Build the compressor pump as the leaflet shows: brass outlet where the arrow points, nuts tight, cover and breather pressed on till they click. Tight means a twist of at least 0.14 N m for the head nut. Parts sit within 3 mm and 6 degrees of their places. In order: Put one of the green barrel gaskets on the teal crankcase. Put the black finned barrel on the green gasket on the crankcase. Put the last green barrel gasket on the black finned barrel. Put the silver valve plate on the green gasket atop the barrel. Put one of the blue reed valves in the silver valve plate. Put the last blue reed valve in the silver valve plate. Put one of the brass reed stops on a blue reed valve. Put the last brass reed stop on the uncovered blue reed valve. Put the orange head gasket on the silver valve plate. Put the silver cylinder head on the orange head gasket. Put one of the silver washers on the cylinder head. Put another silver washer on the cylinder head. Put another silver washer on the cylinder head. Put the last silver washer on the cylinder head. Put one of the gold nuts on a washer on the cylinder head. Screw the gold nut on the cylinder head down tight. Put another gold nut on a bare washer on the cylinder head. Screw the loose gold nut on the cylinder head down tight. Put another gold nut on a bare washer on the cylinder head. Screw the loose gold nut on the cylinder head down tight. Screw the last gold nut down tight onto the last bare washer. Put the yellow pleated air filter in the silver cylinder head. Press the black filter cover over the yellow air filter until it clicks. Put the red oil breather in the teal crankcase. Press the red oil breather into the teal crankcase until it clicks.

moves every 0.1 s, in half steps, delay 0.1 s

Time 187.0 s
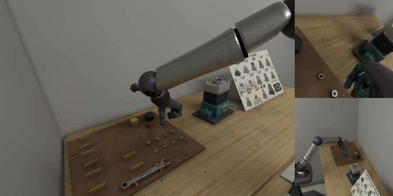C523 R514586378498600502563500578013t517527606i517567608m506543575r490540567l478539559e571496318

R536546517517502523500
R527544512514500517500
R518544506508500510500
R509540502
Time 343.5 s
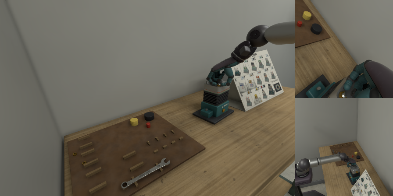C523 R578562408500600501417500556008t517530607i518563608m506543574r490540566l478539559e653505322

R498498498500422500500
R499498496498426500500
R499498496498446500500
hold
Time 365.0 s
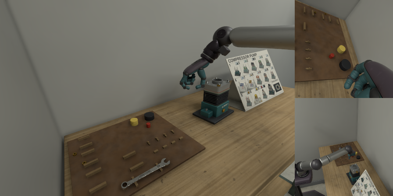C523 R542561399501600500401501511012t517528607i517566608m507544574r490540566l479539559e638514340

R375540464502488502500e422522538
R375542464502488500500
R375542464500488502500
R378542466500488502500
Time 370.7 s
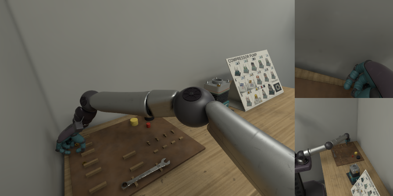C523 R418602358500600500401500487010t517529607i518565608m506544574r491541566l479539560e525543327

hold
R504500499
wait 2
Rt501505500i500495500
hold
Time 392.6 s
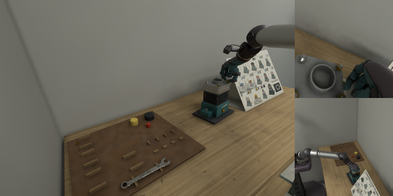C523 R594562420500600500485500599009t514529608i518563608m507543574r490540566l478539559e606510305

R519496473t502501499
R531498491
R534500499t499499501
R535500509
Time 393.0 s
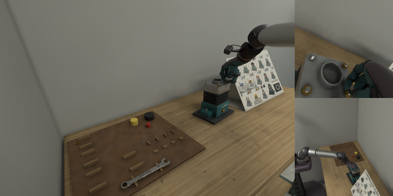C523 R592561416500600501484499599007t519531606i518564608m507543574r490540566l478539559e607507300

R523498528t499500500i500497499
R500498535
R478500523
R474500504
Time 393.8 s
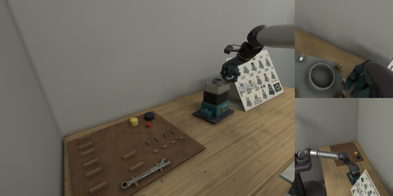C523 R595562420500600500485500599008t515530607i518563608m507543574r490540566l478539559e606510305

hold
R482496500t505503499
R473496498
R475498479t504504498e502484483
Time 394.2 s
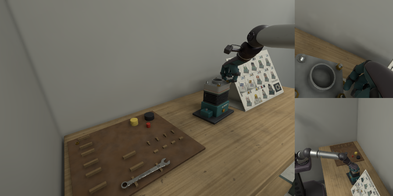C523 R594562420500600500485500599009t516529608i518563608m507543574r490540566l478539559e606510305

R489498461t502505497e513476466
R514498462t499502499
R526496480t498499500
R532498497
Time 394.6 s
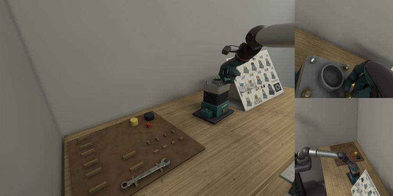C523 R592562416500600501485499599005t520533606i518563608m507543574r490540566l478539559e607506301

R538500504i500499500
R533498519t499499501
R518500535
R488500531
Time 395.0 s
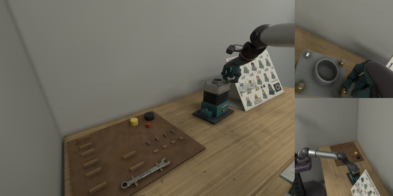C523 R596561417500600501485499599008t518531606i518565609m507543574r490540566l478539559e609508301

R472500514
R469498499
R463496492t502501499
R470498476
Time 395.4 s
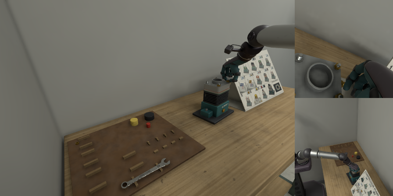C523 R595562420500600500485500599008t515530607i518563608m507543574r490540566l478539559e607510305

R483498459
R509498465t503503498
R527498482t501501500
R532498495t499500500
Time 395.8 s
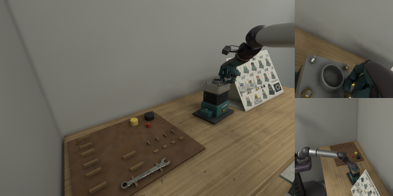C523 R592562416500600501485499599007t518531606i518563608m507543574r490540566l478539559e607506301

R535498502
R531498518i499498499e507526521
R512498536
R487500532i500497498
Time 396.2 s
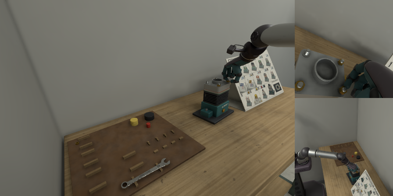C523 R596561417500600500485499599008t517531606i518565609m507543574r490540566l478539559e608508301

R472500514i500499499
R467498497
R463496492t503501500i500500501
R470498476t505501499
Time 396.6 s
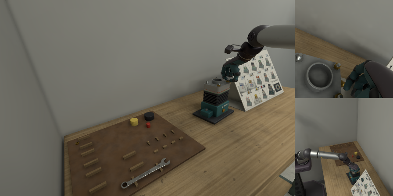C523 R595562420500600500485500599008t514530607i518563607m507543574r490540566l478539559e607510305

R483498459
R504500464t504503498
R524498480t501501500
R532498495t499500500
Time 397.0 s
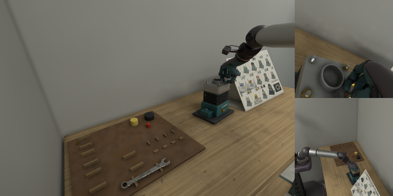C523 R591562416500600501485499599007t519531606i518563608m507543574r490540566l478539559e607506301

R537498502
R533498519
R516500535i500496498
R488500531
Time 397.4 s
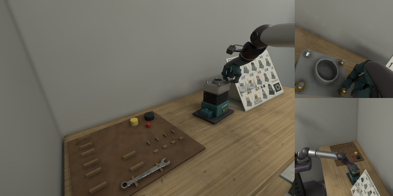C523 R596561417500600501485499599008t518531606i518565609m507543574r490540566l478539559e608508301

R472500514
R467498497i500501500
R463496492e493492497
R470498476t504502499e502482481
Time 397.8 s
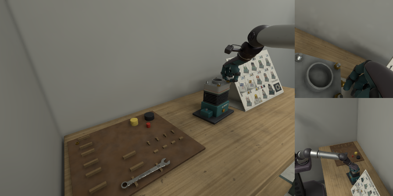C523 R595562420500600500485500599009t514529607i518563608m507543574r490540566l478539559e606510305

R485498460t505503499e513474464
R509500465t503503499e515480468
R524498480t501500500i500499500e515496484
R532498495t499499500
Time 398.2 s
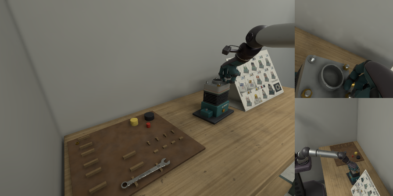C523 R592562416500600500485499599007t518532606i518564608m507543574r490540566l478539559e607507301

R535498502
R531498520
R514498536
R488500531i500497499
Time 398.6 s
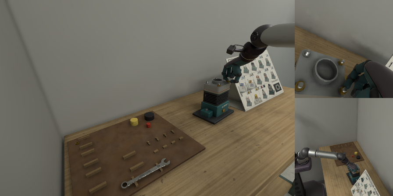C523 R596561417500600501485499599008t518531606i518565609m507543574r490540566l478539559e609508301

R474500514i500499500
R467498497
R461496492
R468498474t505501499i500501500
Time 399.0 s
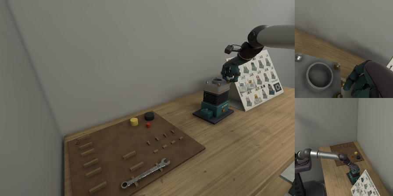C523 R595562421500600500485500599008t514530607i518563608m507543574r490540566l478539559e607510305

R483498459t506502498
R509500465t504503498
R527498482t500501500
R532498495
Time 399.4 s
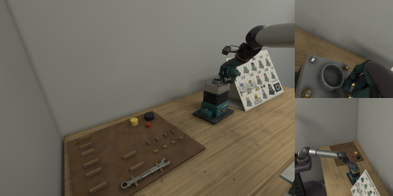C523 R592562416500600501485499599007t519531606i518563608m507543574r490540566l478539559e607506301

R535498502i500499500
R529498518t499499500
R510498537i500495498e493534541
R487500532e487526536
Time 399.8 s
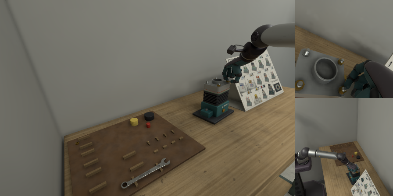C523 R597561417500600501485499599008t518531606i518564608m507543574r490540566l478539559e608509303

R472500514i500499499e489508517
R467498497i500501500e490492502
R461496492t502502500
R470496474t505502499
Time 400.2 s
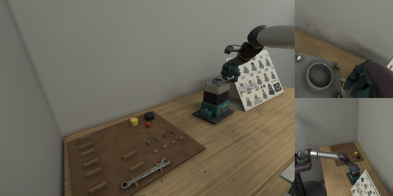C523 R595562421500600500485500599008t514530607i518563607m507543574r490540566l478539559e607510305

R483498459
R509500465t504503498
R525498482t500501500
R532498495t499500500
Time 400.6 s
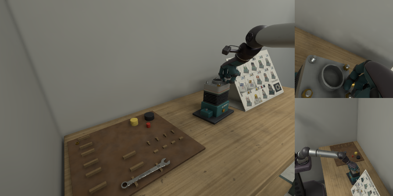C523 R592562416500600501485499599007t519531606i518564607m507543574r490540566l478539559e608506300

R537498502
R531498518t499499500i499498500
R512500536
R487500532i500497500
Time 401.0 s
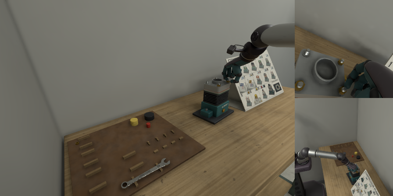C523 R597561417500600501485499599008t518531606i517565608m507543574r490540566l478539559e609508301

R474500514i500499500
R478496495
hold
Rt504501500
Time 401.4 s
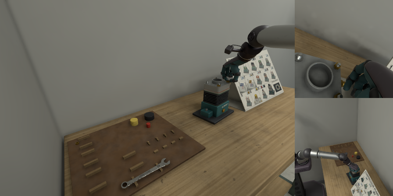C523 R596562420500600500485500599008t514530607i518563608m507543574r490540566l478539559e607510305

Rt505502499
hold
Rt505503498
hold
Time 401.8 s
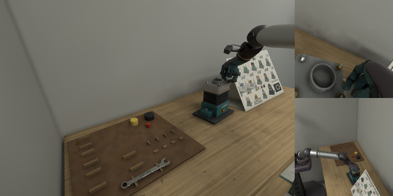C523 R594562420500600500485500599009t517529608i518563608m507543574r490540566l478539559e607509305

R484498501
R474498502t503504498
R474500485t502504497
R486500464t501505497e511478467
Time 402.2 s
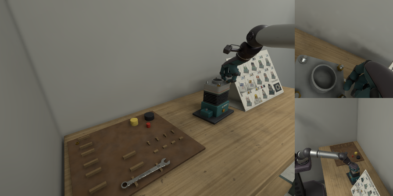C523 R593561420500600500485500599009t519528607i518563608m507543574r490540566l478539559e606509305

R508500461t499502499
R525496476t498499501
R531496493
R537498500i500500499
